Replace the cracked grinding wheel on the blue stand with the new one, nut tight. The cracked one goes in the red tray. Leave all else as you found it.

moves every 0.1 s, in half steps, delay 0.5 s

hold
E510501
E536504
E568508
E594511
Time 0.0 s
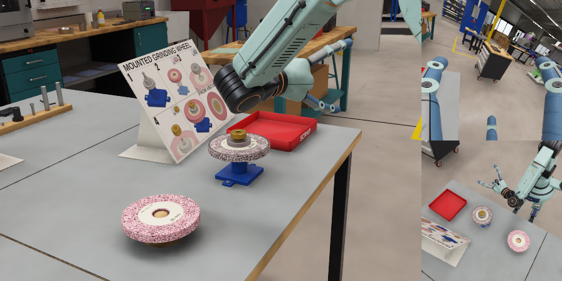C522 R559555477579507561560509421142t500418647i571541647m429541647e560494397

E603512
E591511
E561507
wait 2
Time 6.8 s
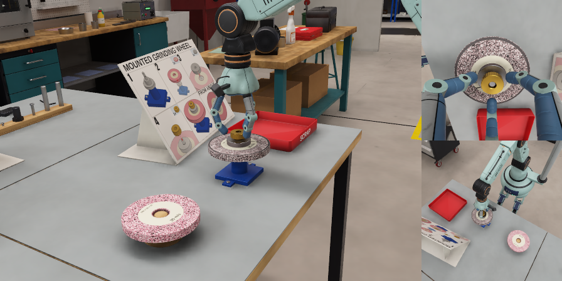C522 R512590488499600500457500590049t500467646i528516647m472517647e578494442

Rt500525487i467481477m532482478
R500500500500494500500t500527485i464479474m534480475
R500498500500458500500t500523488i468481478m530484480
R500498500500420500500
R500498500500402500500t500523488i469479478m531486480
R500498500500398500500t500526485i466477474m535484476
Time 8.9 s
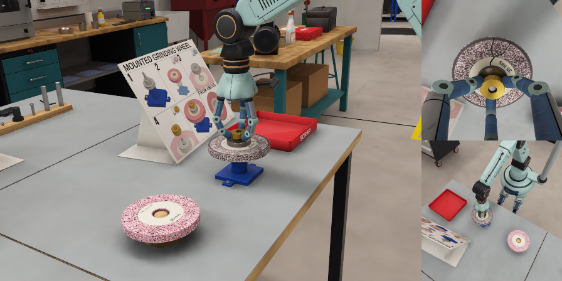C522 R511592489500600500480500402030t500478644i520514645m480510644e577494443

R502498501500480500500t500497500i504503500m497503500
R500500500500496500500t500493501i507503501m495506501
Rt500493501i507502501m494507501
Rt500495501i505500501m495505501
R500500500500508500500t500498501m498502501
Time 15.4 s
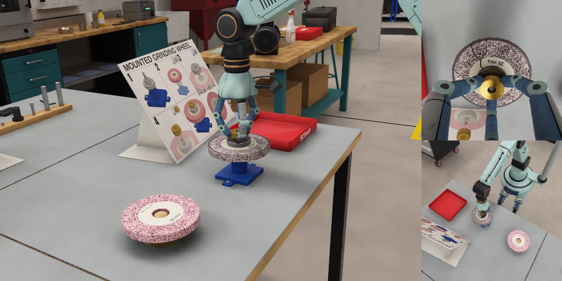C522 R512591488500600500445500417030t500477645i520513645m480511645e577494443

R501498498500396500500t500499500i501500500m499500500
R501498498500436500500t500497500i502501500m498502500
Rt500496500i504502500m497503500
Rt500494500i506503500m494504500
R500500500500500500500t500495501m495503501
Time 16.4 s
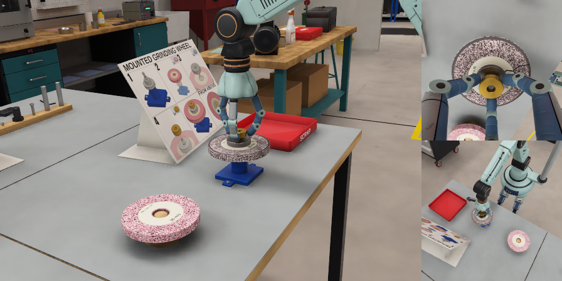C522 R512591488500600500568500426044t500470646i526515646m474514646e577494442

R500500500500610500500
R500500500500610500500
R500500500500610500500
R500500500500612500500
R500500500500612500500
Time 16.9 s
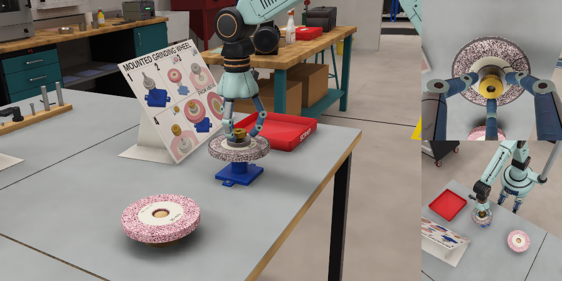C522 R512591488500600500530500405049t500468647i528517647m472516647e577494442

R500500500498610499500
R500500500498610499500
R500500500500610500500
R500500500500610500500
R500500500500610500500
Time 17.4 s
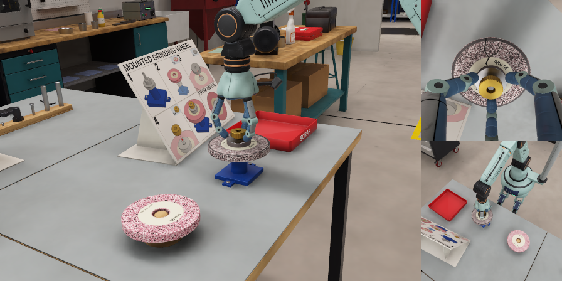C522 R512591488500600500433500426049t500468647i528517647m472516647e577494442

R500500500500610500500
R500500500500610500500
R500500500500610500500
R500500500500612500500
R500500500500610500500
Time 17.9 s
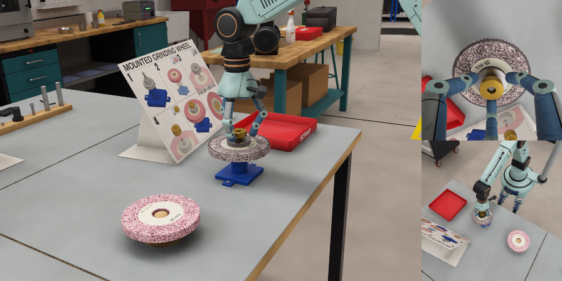C522 R512591488500600500402500520049t500468647i528517647m472516647e577494443

R500500500500612500500
R500500500500610500500
R500500500500610500500
R500500500500610500500
R500500500502612501500
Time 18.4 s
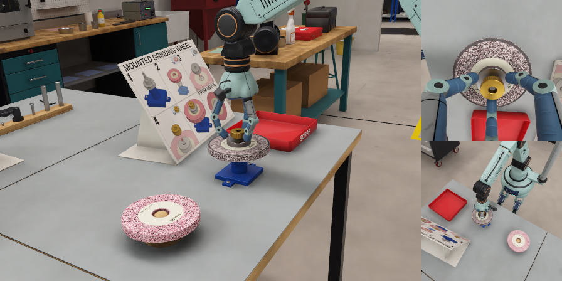C522 R512591488500600500468500595049t500468647i528517647m472516647e577494442

R500500500502612501500
R500500500500612500500
R500500500500610500500t500505500i496497500m504498500
R500500500500612500500
R500500500500604500500t500505500i496497500m504498500
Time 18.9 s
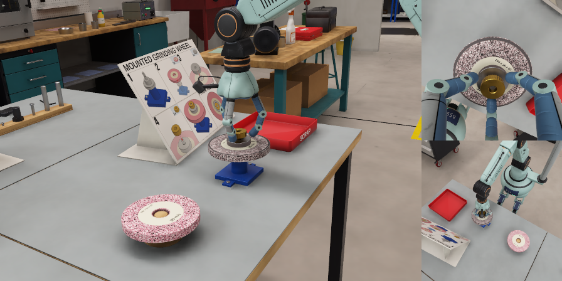C522 R512591488500600500565500576049t500468647i528517647m472516647e577494442

R500500500500564500500t500505500i495497500m504498500
R500500500500522500500t500501500i499500500m501500500
Rt500510496i487493494m513493494
Rt500521490i474485485m525485485
R500500500500492500500t500518492i478487488m520488489
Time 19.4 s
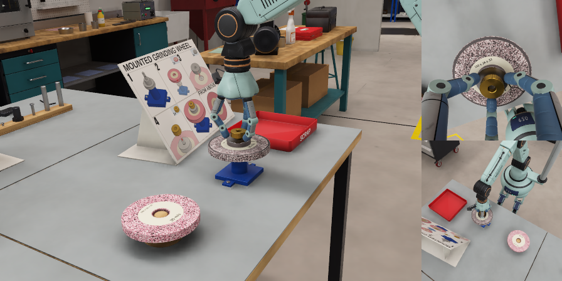C522 R512591488500600501596500473040t500472647i525514647m475514647e577494442

R500500500500454500500t500520491i476486486m521487488
R500498500500412500500t500521490i475485485m523487487
R500498500500392500500t500522489i474484484m525486485
R501498498500388500500t500524487i471481481m529485482
R501498498500388500500t500527485i469480477m531483478
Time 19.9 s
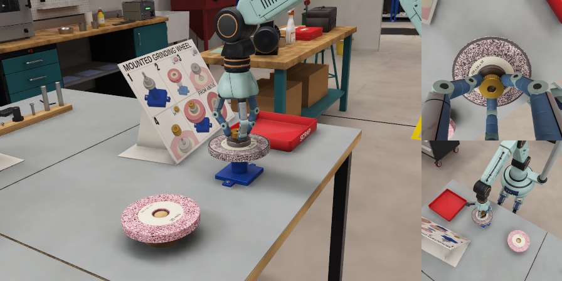C522 R512591488500600500594500465031t500476646i521512646m481511645e577494442

R500498500500388500500i468479476m532483478
R500498500500388500500
R500498497500390500500t500527485
R500498497500390500500
R498498499500388500500
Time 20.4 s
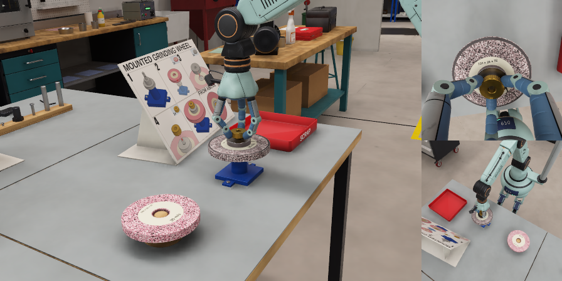C522 R512591488500600500588500547030t500477645i520513645m480511645e577494442

R498498499500390500500
R500498497500390500500
R500498497498390499500
R500498497498390499500i469477476m533482477
R500498497500390500500
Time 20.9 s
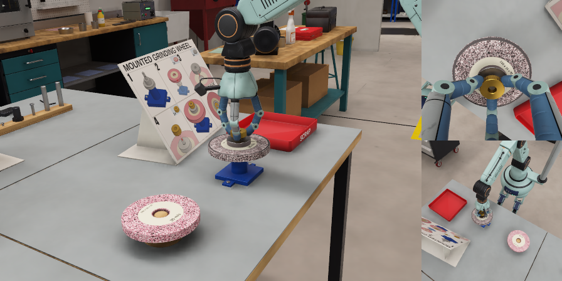C522 R512591488500600500504500600030t500477645i520513645m480512645e577494442

R500498497500386500500
R500498497500386500500
R500498497498390499500
R500498497500388500500
R501498496500390500500
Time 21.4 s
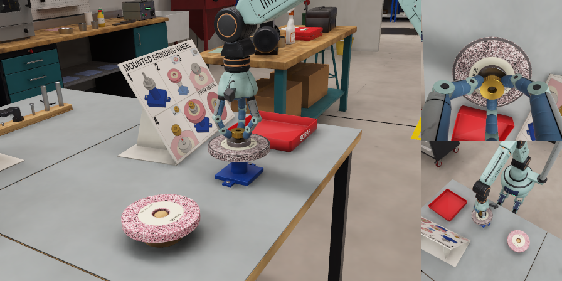C522 R512591489500600500411500546030t500477645i520513645m480511645e577494443

R501498496500390500500
R501498496500388500500
R502498497500386500500
R502498497501388498500
R501498498501388498500
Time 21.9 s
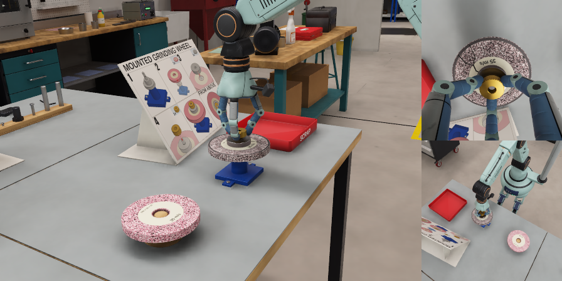C522 R512591489500600500411500455030t500477645i520512645m480511645e577494443

R501498498500388500500t500521489i475482483m526487484
R501498498500390500500t500508497i491493496m510495496
R501498498500396500500t500499500i500501500m499500500
R501500498500436500500t500497500i502502500m497502500
R500500500500476500500t500496500i504502500m496503500
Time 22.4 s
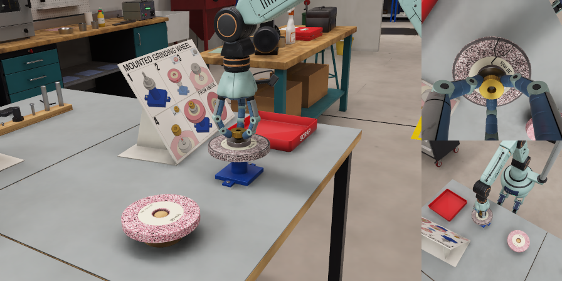C522 R511591488500600501494501400030t500477645i520512645m480511645e577494442

R500500500t500494500i507503500m494505501
Rt500494500
R500500500500508500500t500496501i504502501
R500500500500546500500m498501501
R500500500500588500500
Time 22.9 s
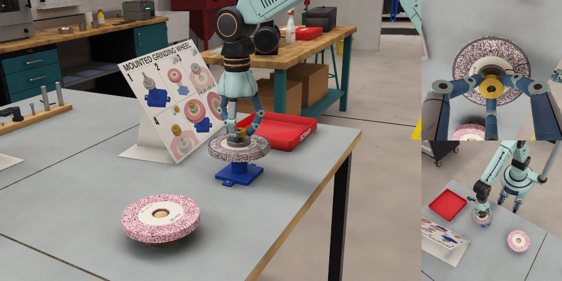C522 R512591488500600500568500426036t500473646i522514646m478512645e577494442

R500500500500608500500
R500500500500612500500
R500500500500614500500
R500500500500610500500
R500500500500610500500
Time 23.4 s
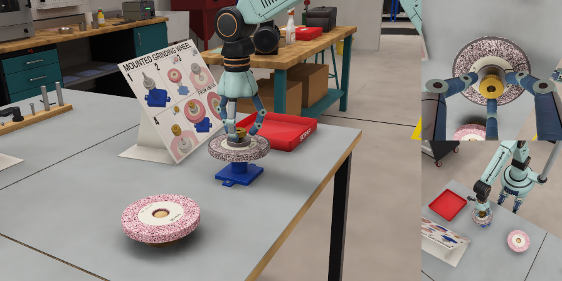C522 R512591488500600500540500408050t500467647i529517647m472516647e577494442

R500500500500612500500
R500500500500612500500
R500500500500610500500
R500500500499612502500
R500500500499612502500
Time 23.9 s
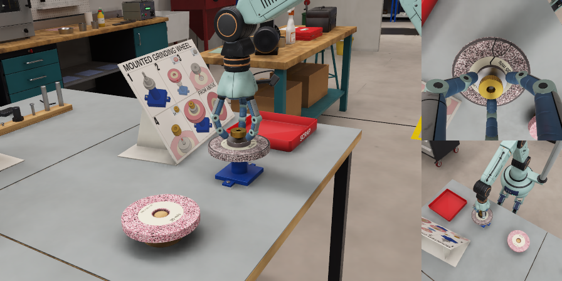C522 R512591488500600501450501413050t500467647i529517647m472516647e577494442

R500500500500612500500
R500500500500610500500
R500500500500612500500
R500500500500612500500
R500500500499610502500
